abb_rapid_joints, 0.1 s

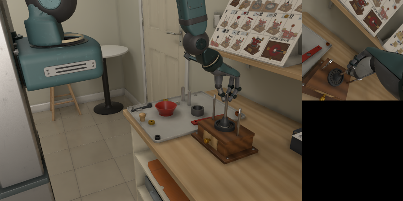R joints 13 47 123 -30 0, 546 -99 186, 6 -2 -100, 97 -23 6, 1, tips 15 38 124, 24 53 125, 6 54 125. Torso joints 820. Base. Camera -37 -667 525, 42 81 -40, 88 -48 -4
MoveAbsJ [13.2,46.5,123.5,-30.4,-0.2], vmax, fine, tool0;
g_MoveTo 0.5;
Set_thumb [14.8,38.0,124.1];
Set_index [23.7,52.8,125.2];
Set_middle [6.0,54.4,124.7];
Set_torso [820.2];
Set_base [0.0,0.0,0.0];

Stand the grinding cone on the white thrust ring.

g_MoveTo 4.6;
Set_thumb [14.8,35.0,124.1];
Set_index [23.6,55.8,125.1];
Set_middle [6.0,57.4,124.7];
